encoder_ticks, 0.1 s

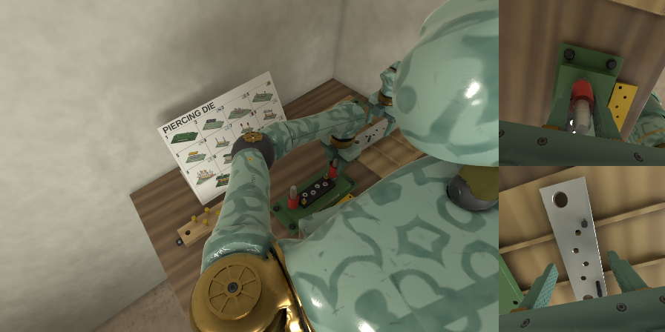R joints 85 49 -110 73 -108 73 -99, 514 -384 53, 0 0 -100, -98 -21 0, 72. L joints 79 -14 -101 65 107 -93 35, 399 -137 85, 0 0 -100, -97 -26 0, 30. Torso joints 389. Base. Camera -12 215 779, 60 -12 -79, -33 -94 -12
3017,2611,794,2876,821,2876,925,72,2949,1885,905,2790,3264,984,2446,30,389,0,0,2048

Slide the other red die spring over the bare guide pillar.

3017,2611,794,2877,821,2876,925,72,2929,1882,897,2776,3241,1001,2434,0,389,0,0,2048
